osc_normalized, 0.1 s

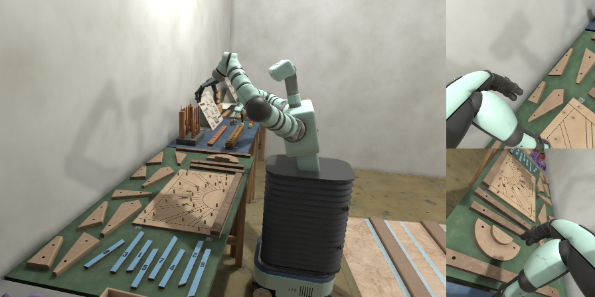R 401 -151 195, 0 0 -100, 35 94 0, 81, tips 13 -10 103, 18 89 104, 3 90 105. L 479 272 384, 0 0 -100, -99 10 0, 71, tips 13 3 105, 18 -81 106, 3 -82 105. Base. Camera 127 1631 638, 19 -93 -32, -98 -21 4

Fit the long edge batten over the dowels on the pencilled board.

[0.000, 0.000, 0.000, 0.000, 0.000, 0.000, -1.00, 0.000, 0.000, 0.000, 0.000, 0.000, 0.000, 0.000, 0.000, 0.000, 0.021, -0.125, -0.108, 0.003, 0.000, -0.117, -0.29, 0.000, -0.026, 0.000, 0.000, 0.025, 0.000, 0.000, 0.026, 0.000, 0.000, 0.000, 0.000]
